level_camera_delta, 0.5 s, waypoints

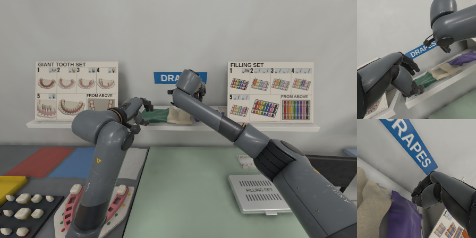R 102 250 628, 31 89 33, 21 -40 89, 0, tips 17 41 123, 24 52 124, 6 49 124, -13 41 61. L -122 248 458, 30 74 60, -8 65 -76, 40, tips 17 -18 123, 26 -75 125, 6 -75 125, -13 -41 66. Base. Head 0 30. Camera 1452, 0 50 87, 100 0 0

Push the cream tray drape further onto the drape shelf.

R456519516505469516500t501502499i500498499m500500499r500500500 L500500500500500500499t500500500i500500500r500500500
